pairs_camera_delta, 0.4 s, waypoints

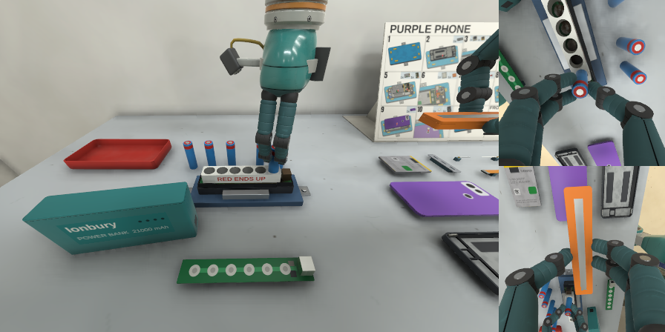R 263 -56 180, -1 79 61, 2 61 -79, 18, tips 0 -18 145, 12 17 145, -12 17 145. L 44 -26 262, 0 80 60, 36 -56 75, 11, tips 0 15 146, 12 -14 147, -12 -13 146. Base. Head 0 38. Camera 238, 0 -79 -62

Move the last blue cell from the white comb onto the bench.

R: position x=+0 y=+0 z=+0 grip=-15 thumb thumb_x=+0 thumb_y=+30 thumb_z=-16 index index_x=+0 index_y=-24 index_z=-11 middle middle_x=+0 middle_y=-24 middle_z=-11 | L: position x=+0 y=-3 z=-2 grip=-11 thumb thumb_x=+0 thumb_y=-8 thumb_z=-4 index index_x=+0 index_y=+6 index_z=-3 middle middle_x=+0 middle_y=+3 middle_z=-2 | base forward=+0 left=+0 turn_left=+0.0
